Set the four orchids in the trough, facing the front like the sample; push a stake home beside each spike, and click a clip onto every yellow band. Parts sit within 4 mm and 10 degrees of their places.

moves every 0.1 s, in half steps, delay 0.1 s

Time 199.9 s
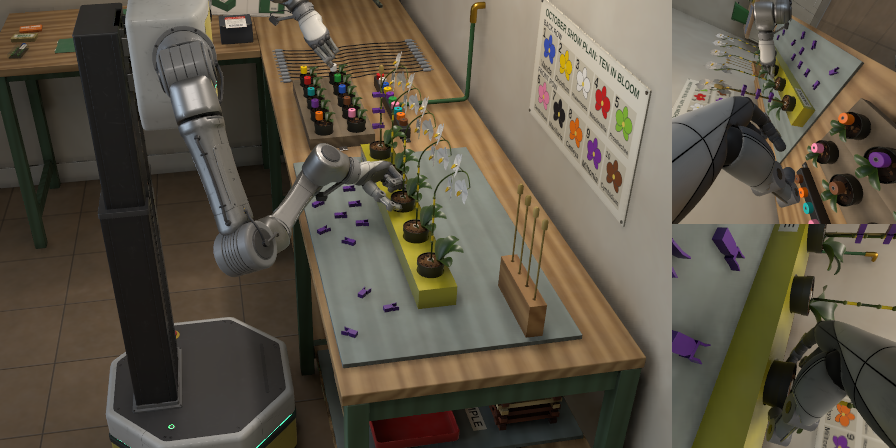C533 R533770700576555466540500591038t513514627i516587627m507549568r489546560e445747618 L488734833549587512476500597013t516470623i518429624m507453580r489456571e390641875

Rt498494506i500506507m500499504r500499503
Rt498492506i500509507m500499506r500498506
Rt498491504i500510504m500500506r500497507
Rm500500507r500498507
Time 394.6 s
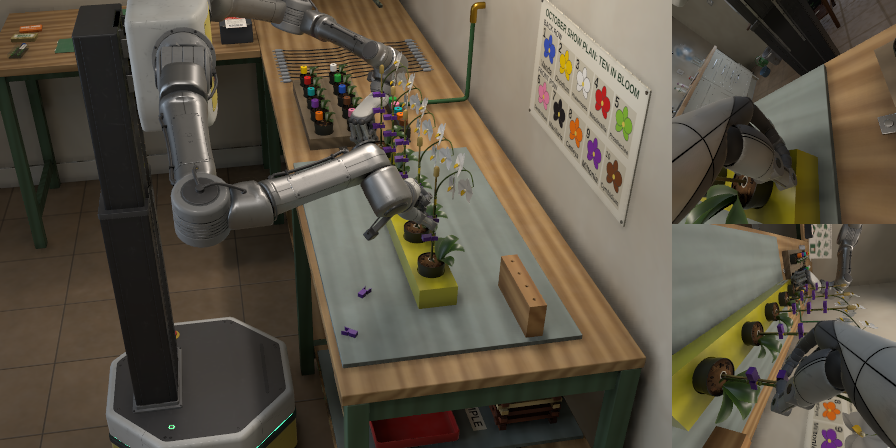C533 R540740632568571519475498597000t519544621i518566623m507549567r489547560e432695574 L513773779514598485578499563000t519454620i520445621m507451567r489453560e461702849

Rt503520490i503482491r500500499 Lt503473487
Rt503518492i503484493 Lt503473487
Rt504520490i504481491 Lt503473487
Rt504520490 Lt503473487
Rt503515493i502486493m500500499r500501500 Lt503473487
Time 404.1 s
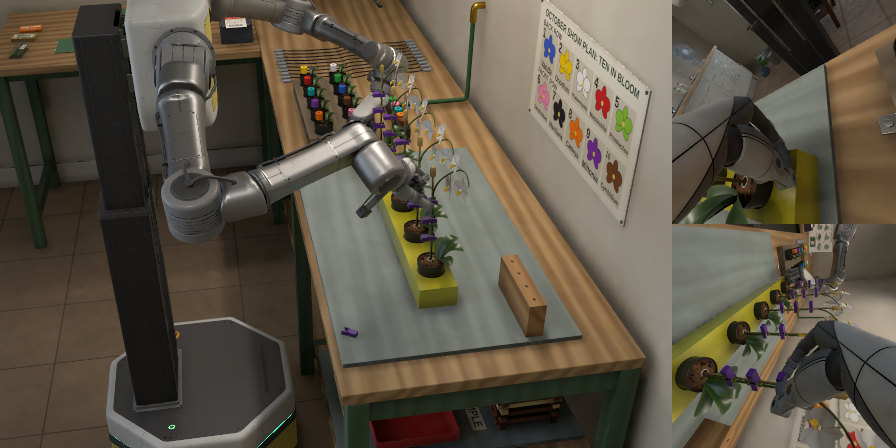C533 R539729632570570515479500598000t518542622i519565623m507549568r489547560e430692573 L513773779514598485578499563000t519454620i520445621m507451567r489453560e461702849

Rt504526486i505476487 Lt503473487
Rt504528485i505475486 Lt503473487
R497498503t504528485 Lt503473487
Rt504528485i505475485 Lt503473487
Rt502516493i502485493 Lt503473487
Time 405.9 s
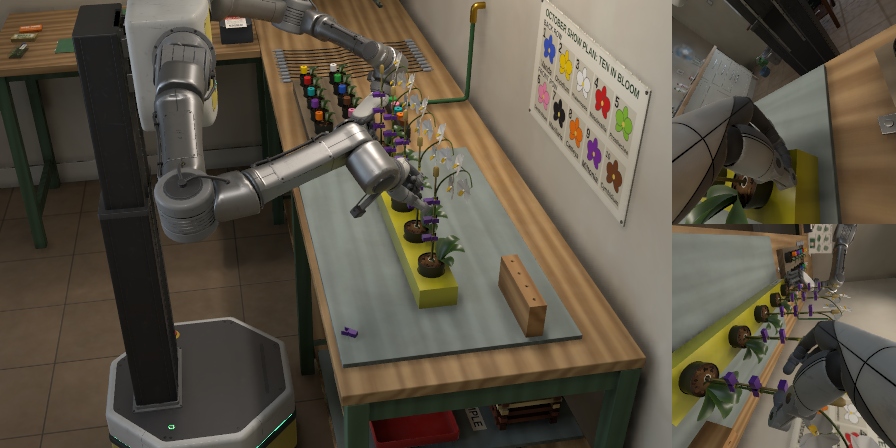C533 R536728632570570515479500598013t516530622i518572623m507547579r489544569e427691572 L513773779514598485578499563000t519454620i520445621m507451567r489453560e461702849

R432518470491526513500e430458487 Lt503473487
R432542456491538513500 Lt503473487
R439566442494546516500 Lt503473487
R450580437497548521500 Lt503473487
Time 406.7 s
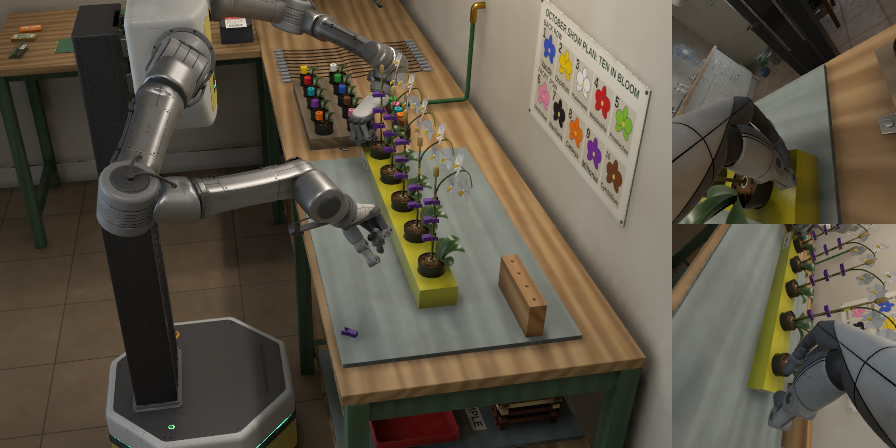C533 R513753608542589483532503595013t516530622i518572623m507547580r489544571e405687571 L513773779514598485578499563000t519454620i520445621m507451567r489453560e461702849

R483592430523514548500 Lt503473487
R484584440522506546500 Lt503473487
R483570459518502537500 Lt503473487
R482552480511502526500 Lt503473487
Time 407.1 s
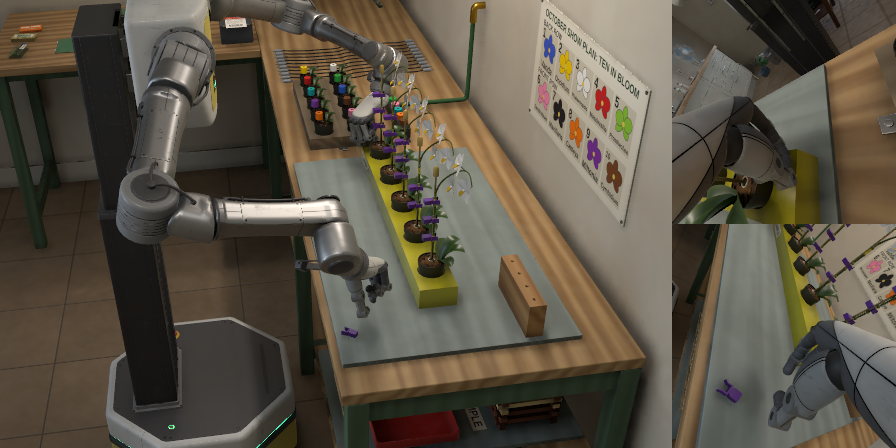C533 R508773594510599496540500592013t516530622i518572623m507547580r489544571e415694572 L513773779514598485578499563000t519454620i520445621m507451567r489453560e461702849

R486532493506502515500 Lt503473487
R491512498 Lt503473487
R496502501499500502500 Lt503473487
Lt503473487
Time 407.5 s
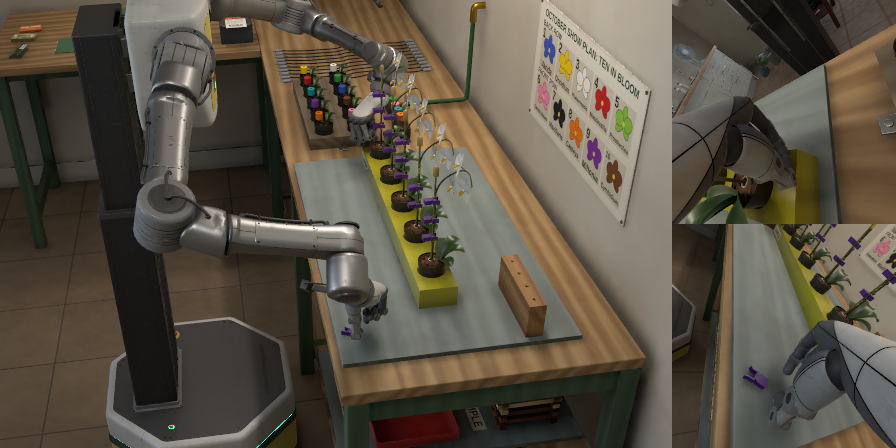C533 R505779593501600501541499591013t516530622i518572623m507547580r489544571e417697573 L513773779514598485578499563000t519454620i520445621m507451567r489453560e461702849

Lt503473486
Lt503473487
Lt503473487
R501496502 Lt503473487
Lt503473487
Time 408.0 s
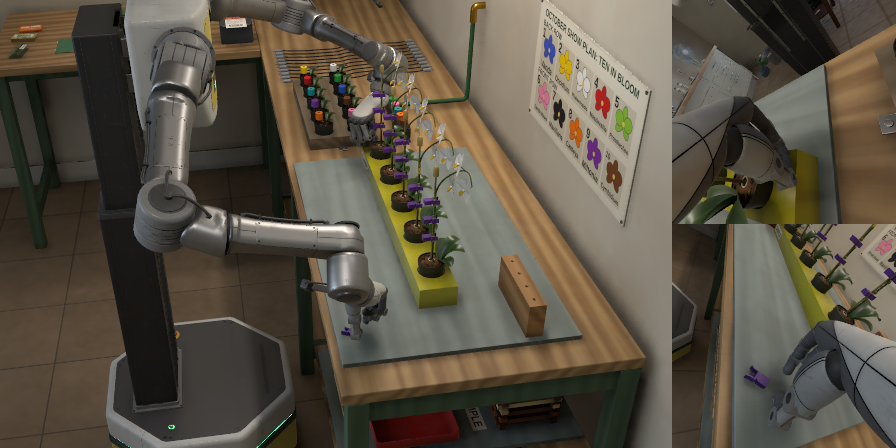C533 R505779593500600500541500591013t516530622i518572623m507547580r489544571e418696573 L513773779514598485578499563000t519454620i520445621m507451567r489453560e461702849

Lt503473487
Lt503473487
Lt503473487
R499500502 Lt503473487
R491508504500502500500 Lt503473487
R482518509500504500500 Lt503473487
R478524510500506500500 Lt503473487
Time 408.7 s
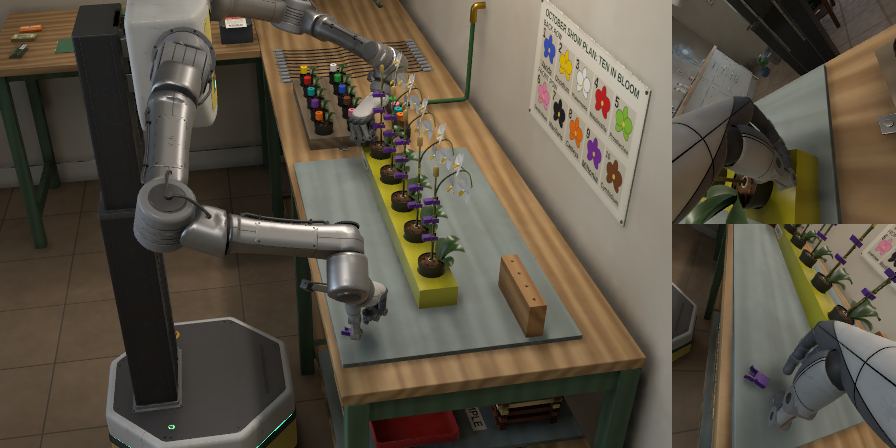C533 R504780593500600500541500591013t516530622i518572623m507547580r489544571e416697573 L513773779514598485578499563000t519454620i520445621m507451567r489453560e461702849

R480524510 Lt503473487
R486520508500502500500 Lt503473487
R493512506 Lt503473487
Lt503473487
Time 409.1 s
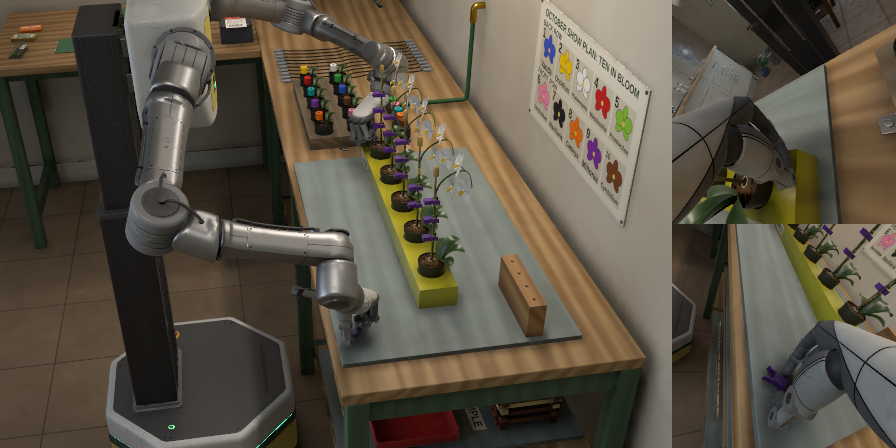C533 R501785594500600500544500590013t516530622i518571623m507547580r489544571e414699574 L513773779514598485578499563000t519454620i520445621m507451567r489453560e461702849

Ri500500501 Lt503473487
R497502503 Lt503473487
Lt503473487
Lt503473487
Rt500504500i500497501 Lt503473487
Ri500496501 Lt503473487
Rt501504501 Lt503473487
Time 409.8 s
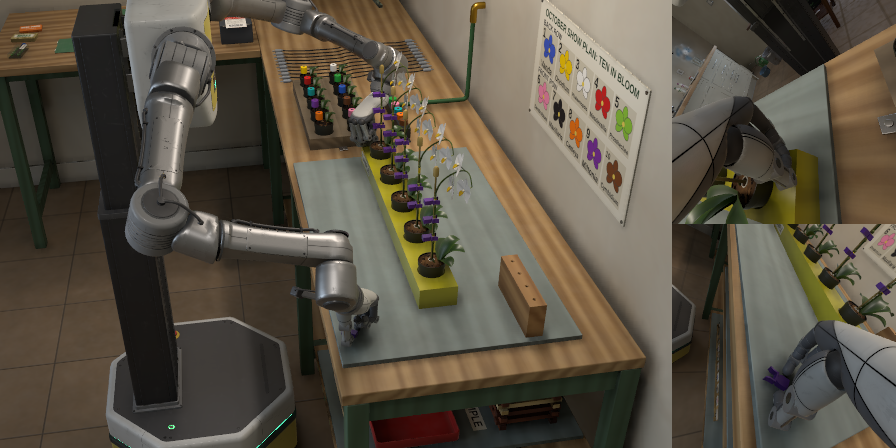C533 R501785595500600500544500590012t516531622i518571623m507547580r489544571e414699574 L513773779514598485578499563000t519454620i520445621m507451567r489453560e461702849

Rt501504500i501495500 Lt503473487
Rt501505500 Lt503473487
Rt501505500i501495500 Lt503473487
Rt501505500i501495500 Lt503473487
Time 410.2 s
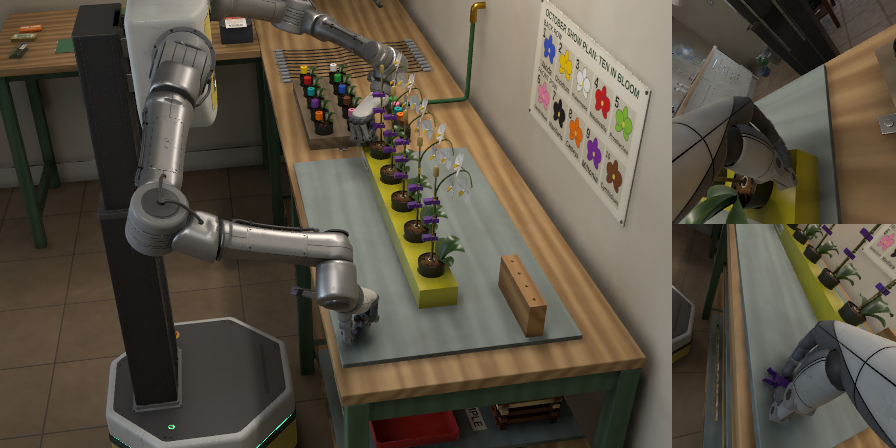C533 R501785595500600500544499590004t517537622i518568624m507547580r489544571e414699574 L513773779514598485578499563000t519454620i520445621m507451567r489453560e461702849

Rt501505500 Lt503473487
Rt500502500i500495500 Lt503473487
Rt501508497i502491496m500500499r500500499 Lt503473487
Rt502518491i504481490m500500497r500500497 Lt503473487
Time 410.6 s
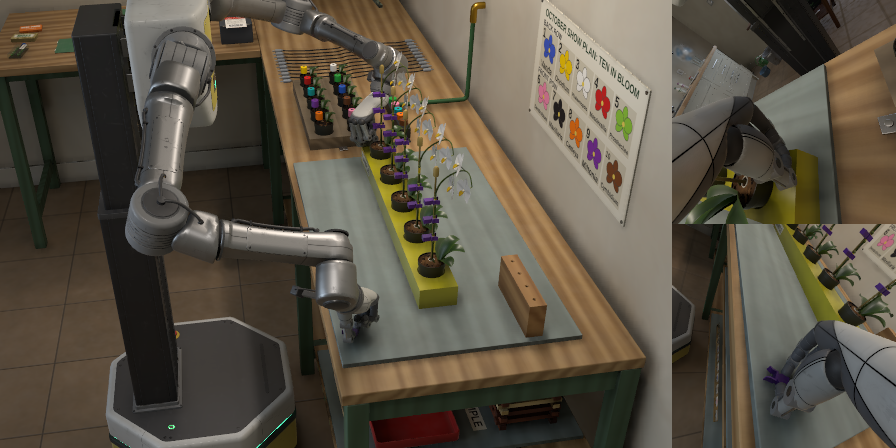C533 R501785595500600500544499590000t518541623i518567624m507547580r489544571e414699574 L513773779514598485578499563000t519454620i520445621m507451567r489453560e461702849

R498502499t503527485i506473483m500500496 Lt503473487
R498488501t503526487i504475485r500500497 Lt503473487
R499472502500502500500t503526487m500500497r500500497 Lt503473487
R501462504500514500500t503526486m500500497r500500497 Lt503473487
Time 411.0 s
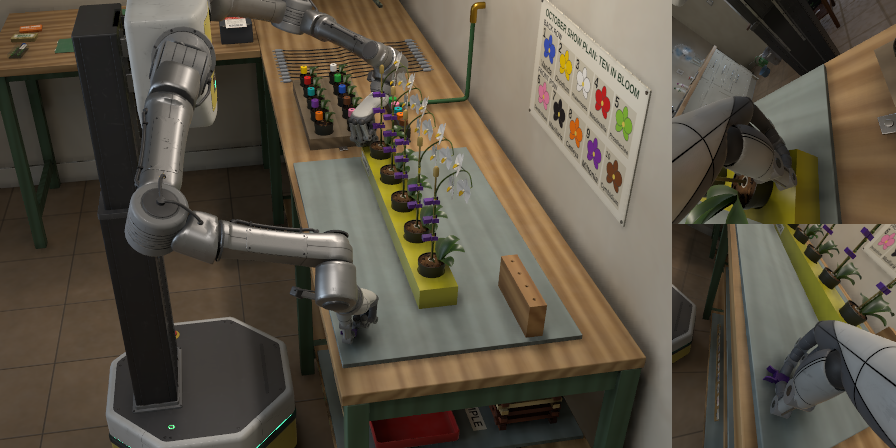C533 R500785594500600500544500590000t518542622i519565623m507547576r489544568e413699574 L513773779514598485578499563000t519454620i520445621m507451567r489453560e461702849

R502462506501530502500t503526486m500500497r500500497 Lt503473487
R503466505501544504500t503526486m500500497r500501497e478458489 Lt503473487
R504474507502550506500t503526486m500500497r500501497 Lt503473487
R506478509503550505500t503526486m500500497r500501497 Lt503473487
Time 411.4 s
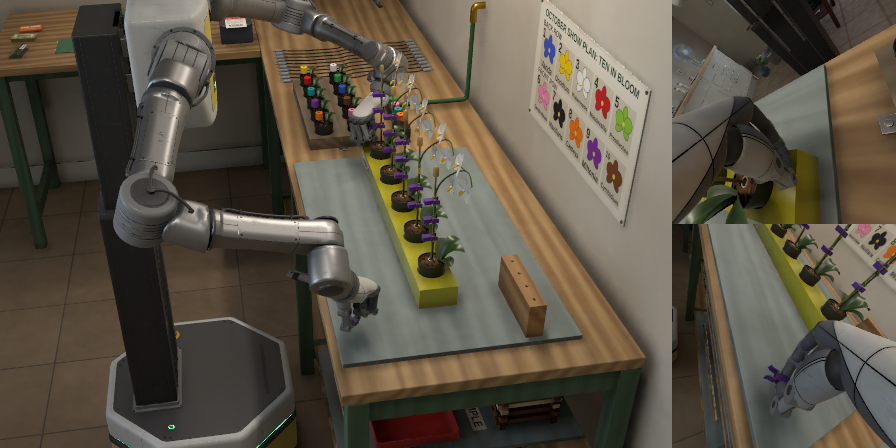C533 R501777595498600501560500580000t518542622i519565623m507547573r489544564e409692572 L513773779514598485578499563000t519454620i520445621m507451567r489453560e461702849

R507484511503548505500t503526486m500500497r500501498 Lt503473487
R506488513503544503500t503526486m500501498r500501498 Lt503473487
R506490513503542503500t503526486m500501498r500501499 Lt503473487
R505492511503542503500t503526486m500502499r500501499 Lt503473487
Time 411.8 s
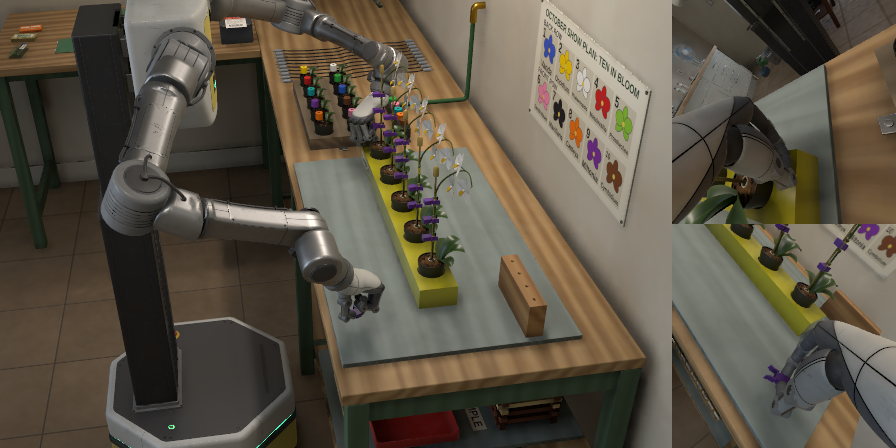C533 R502774597495600504584502555000t518542622i519565623m507547569r489545561e407686571 L513773779514598485578499563000t519454620i520445621m507451567r489453560e461702849

R507492511503542503500t503526486m500501499 Lt503473487
R508492514503546503500t503526486 Lt503473487
R509492518501550504500t503526486 Lt503473486
R512492522499556504500t503526486 Lt503473487
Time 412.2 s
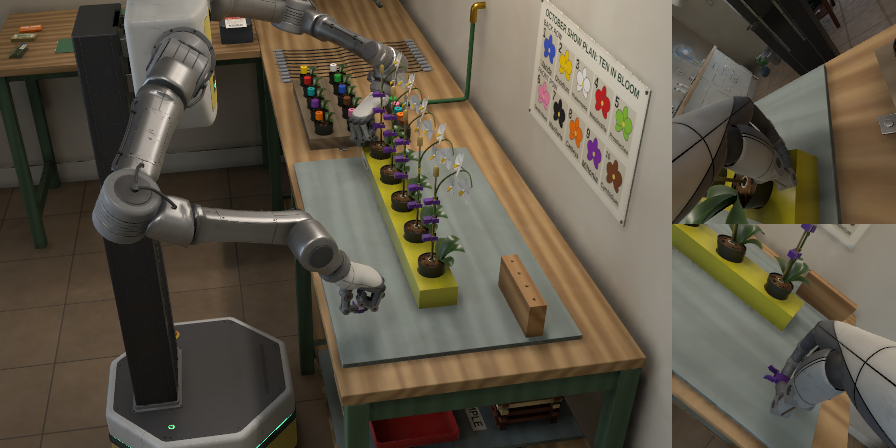C533 R504772599494599508596504526000t518542622i519565623m507549568r489546560e401693573 L513773779514598485578499563000t519454620i520445621m507451567r489453560e461702849

R515494527499560502500t503526486 Lt503473487
R522498536496560501500t503526486 Lt503473487
R526502543494560502500t503527486 Lt503473487
R530510552492560500500t503527486 Lt503473486
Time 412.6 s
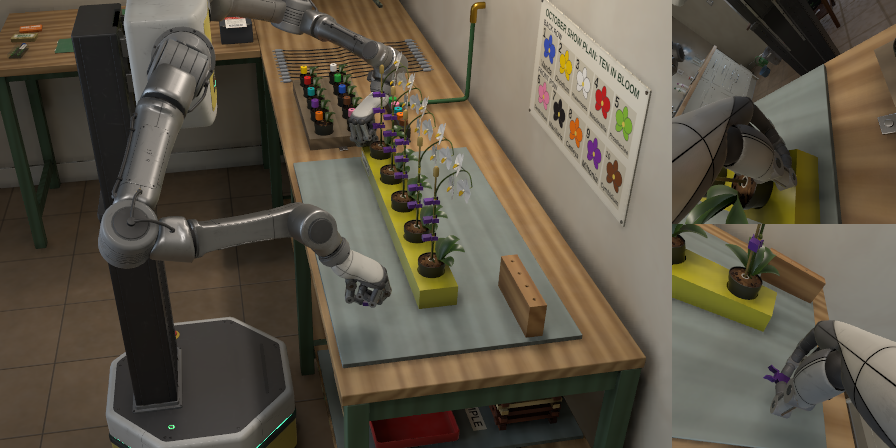C533 R507771604495599510599506485000t518542622i519565623m507549568r489546560e398714582 L513773779514598485578499563000t519454620i520445621m507451567r489453560e461702849

R532518558489558499500t503526486 Lt503473486
R533526562487556499500t503526486 Lt503473487
R532532560487552499500t503526486 Lt503473487
R525538547490540501500t503526486 Lt503473487
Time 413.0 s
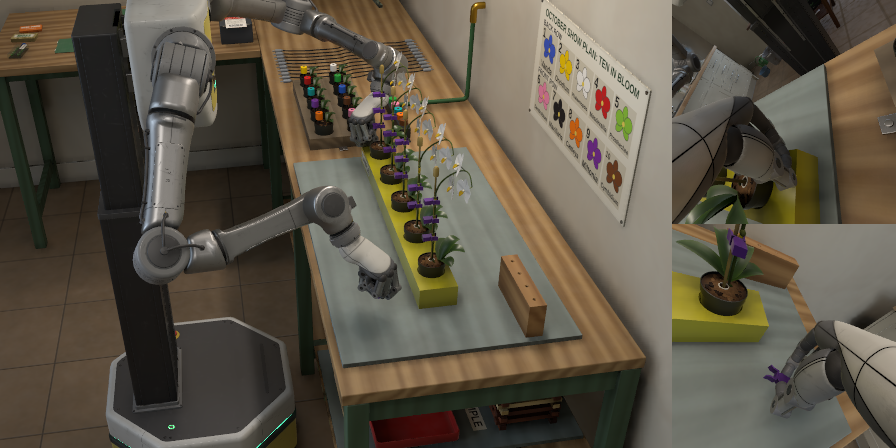C533 R514776616500600504581502441000t518542622i519565623m507549568r489546560e413740602 L513773779514598485578499563000t519454620i520445621m507451567r489453560e461702849

R514544529494526502500t503526486 Lt503473487
R506540513496514501500t503526486 Lt503473487
R502530506t503527486 Lt503473487
R499516502t503527486 Lt503473487
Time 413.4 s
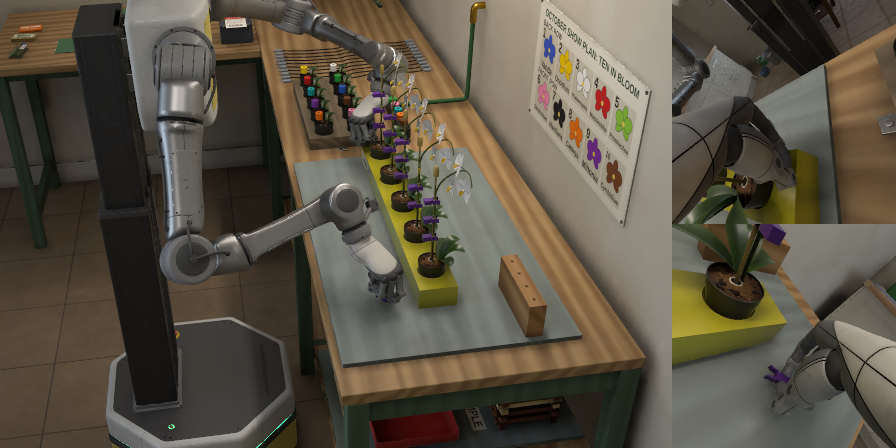C533 R517784621500600500569500428000t518542622i519565623m507549568r489546560e417747610 L513773779514598485578499563000t519454620i520445621m507451567r489453560e461702849

Rt503527486 Lt503473487
Rt503526486 Lt503473487
Rt503526486 Lt503473487
Rt502522489i504479489 Lt503473487
Rt501509497i502492497 Lt503473487
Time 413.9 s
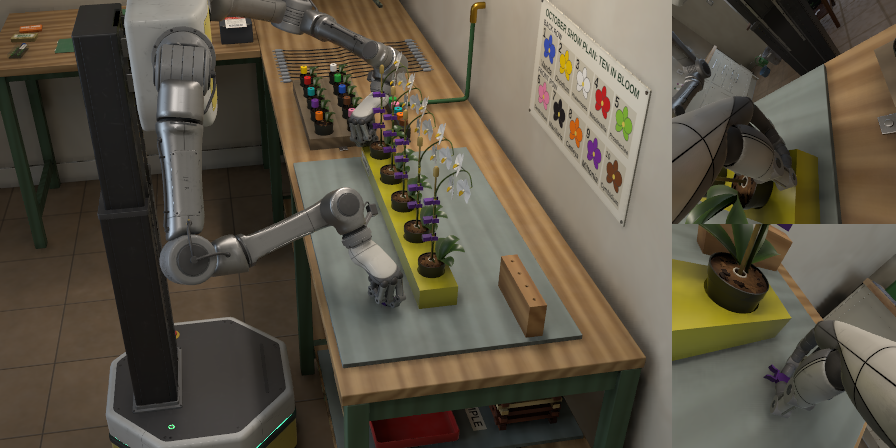C533 R517785621500600500570500428000t518542622i519565623m507549568r489546560e417747610 L513773779514598485578499563000t519454620i520445621m507451567r489453560e461702849

Rt500499500i499500500 Lt503473487
R501500502i499501500 Lt503473487
Rt500499500i499501500 Lt503473487
Ri500501500 Lt503473487
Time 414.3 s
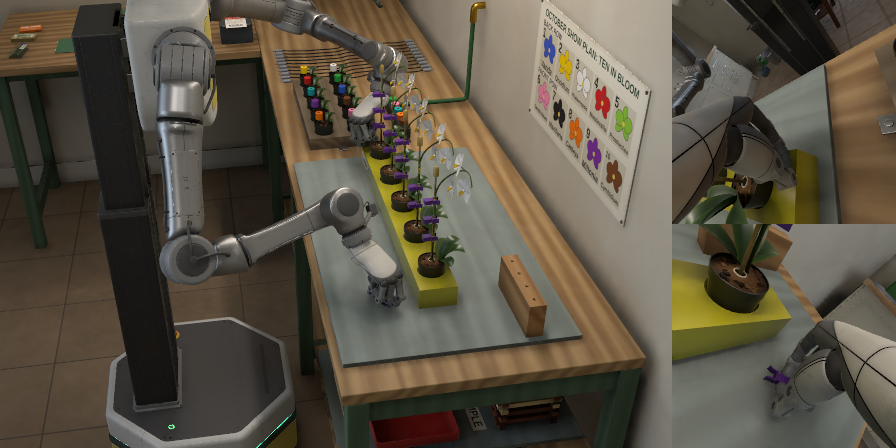C533 R517785621500600500570500428001t518540622i518566623m507549568r489546560e417747610 L513773779514598485578499563000t519454620i520445621m507451567r489453560e461702849

Rt500498500i500503500 Lt503473487
Rt499492500i499508501m500499503r500499503 Lt503473487
Rt498488500i499509501m500499506r500498506 Lt503473487
Rt498488500i498509501m500499506r500497507 Lt503473487
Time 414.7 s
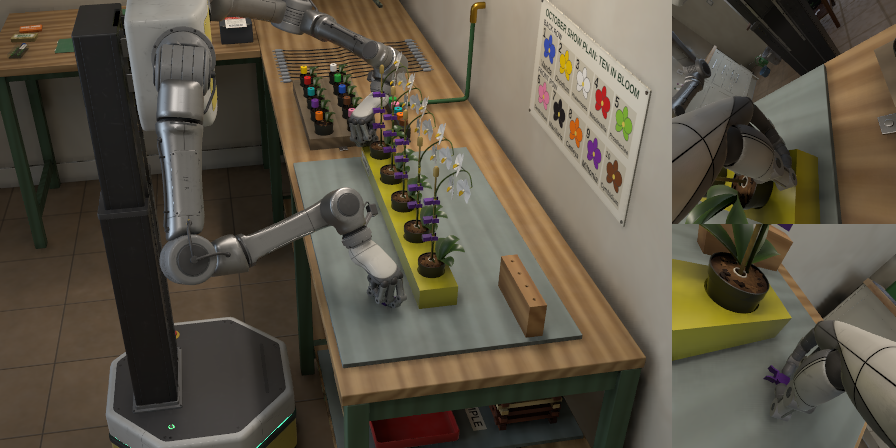C533 R517785621500600500570500428004t518538622i518569622m507548568r489546561e417747610 L513773779514598485578499563000t519454620i520445621m507451567r489453560e461702849

R500498500t499493500i499508501m500500507r500498507 Lt503473487
R498480501t500499500i499504501m499499508r500499506 Lt503473487
R499458502500498500500t500502500i500499500m499500506e510490483 Lt503473487
R501446502501480502500t501512497i502487496m500500501r500501500 Lt503473487
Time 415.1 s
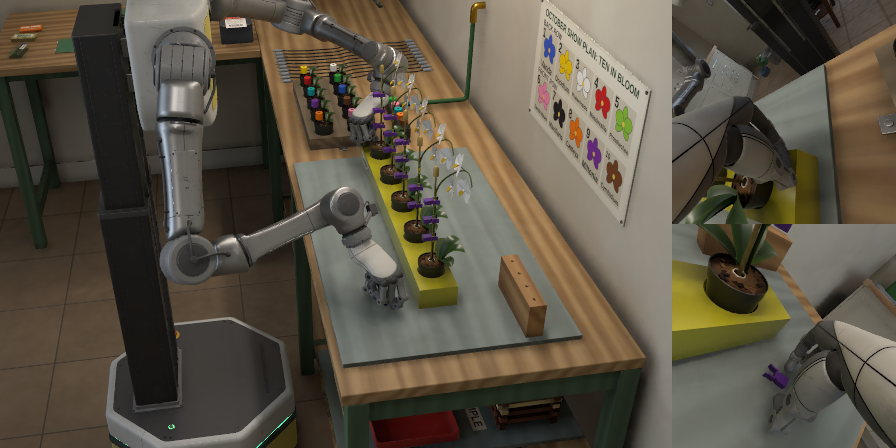C533 R517783621500600500570500428018t516528622i517578624m507547579r489543570e418746608 L513773779514598485578499563000t519454620i520445621m507451567r489453560e461702849

R500448500501460504500t502521493i504477491m500500496r500500497 Lt503473487
R499454498504448507500t500499501i500501501m500500501r500500501 Lt503473487
R497460497508442506500t499493503i499505504m500500502r500500502 Lt503473487
R497468495512440507500t498488504i498510505 Lt503473487
